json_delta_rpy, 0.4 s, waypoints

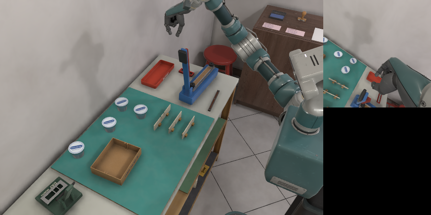R 620 -236 1247, 0 0 -100, 100 0 0, 8, tips 15 30 125, 15 63 125, 6 44 75, -10 40 66, -21 39 60. Base. Camera 165 725 1838, 34 -64 -69, -88 -48 1

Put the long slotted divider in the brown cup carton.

{"arm": {"position": {"x": -0.4, "y": -0.6, "z": 0.2}, "rotation": {"roll": 0.0, "pitch": -0.1, "yaw": 0.0}, "grip": 0.09, "thumb": {"thumb_x": 0.3, "thumb_y": -0.2, "thumb_z": 0.3}, "index": {"index_x": 0.0, "index_y": 0.4, "index_z": 0.2}, "middle": {"middle_x": 0.0, "middle_y": -0.1, "middle_z": 0.0}, "ring": {"ring_x": -0.1, "ring_y": -0.6, "ring_z": 0.1}, "little": {"little_x": -0.4, "little_y": -0.1, "little_z": 0.2}}, "base": {"forward": 37.1, "left": 106.3, "turn_left": 0.1}}
